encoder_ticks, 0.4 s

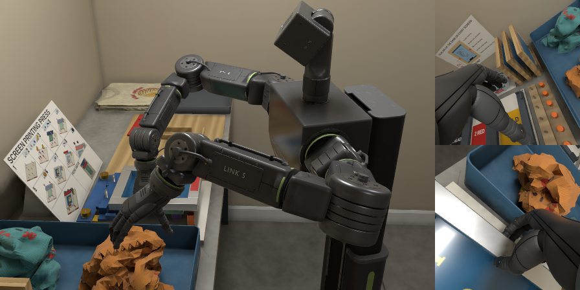R joints 96 47 -115 105 94 -54 -20, 466 -175 107, -10 -35 -93, 25 90 -36, 29, tips 11 19 105, 20 60 105, 5 61 105, -9 36 47, -18 35 42. L joints 143 65 -127 115 86 -67 49, 501 285 360, 0 0 -100, -100 0 0, 81, tips 13 10 103, 18 -89 104, 3 -90 105, -11 -90 102, -24 -88 86. Torso joints 791. Base. Camera 492 1042 962, -16 -86 -48, -98 19 -2
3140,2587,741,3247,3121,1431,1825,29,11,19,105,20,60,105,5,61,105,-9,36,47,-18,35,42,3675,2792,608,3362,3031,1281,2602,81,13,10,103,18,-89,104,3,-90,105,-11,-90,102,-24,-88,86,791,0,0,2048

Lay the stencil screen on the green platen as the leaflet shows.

3134,2571,736,3231,3108,1426,1832,14,16,51,92,18,44,101,4,46,100,-9,36,46,-18,35,42,3675,2793,608,3363,3031,1281,2602,81,13,10,103,18,-89,104,3,-90,105,-11,-90,102,-24,-88,86,791,0,0,2048
